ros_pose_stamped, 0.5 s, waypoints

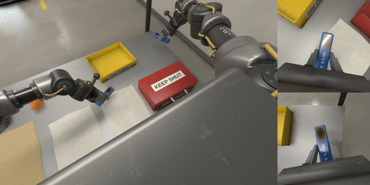R 689 -580 136, 45 14 -88, 31 -95 0, 38. L 496 -37 85, 18 -36 -91, -90 -43 -1, 38. Base. Head -31 61. Camera 107 -34 731, 41 -25 -88, -52 -86 0
right_pose: {position: {x: 0.6887, y: -0.5797, z: 0.1358}, orientation: {x: -0.959, y: -0.151, z: -0.238, w: 0.035}}
right_gripper: {position: 0.0377}
left_pose: {position: {x: 0.4961, y: -0.0374, z: 0.0853}, orientation: {x: 0.828, y: -0.522, z: 0.177, w: 0.108}}
left_gripper: {position: 0.0378}
base: {forward: 0.0000, left: 0.0000, turn_left: 0.000}
head: {pan: -0.543, tilt: 1.065}

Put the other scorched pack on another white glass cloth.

right_pose: {position: {x: 0.6885, y: -0.5800, z: 0.1365}, orientation: {x: -0.959, y: -0.151, z: -0.239, w: 0.035}}
right_gripper: {position: 0.0328}
left_pose: {position: {x: 0.4389, y: -0.0993, z: 0.0627}, orientation: {x: 0.727, y: -0.654, z: 0.154, w: 0.140}}
left_gripper: {position: 0.0329}
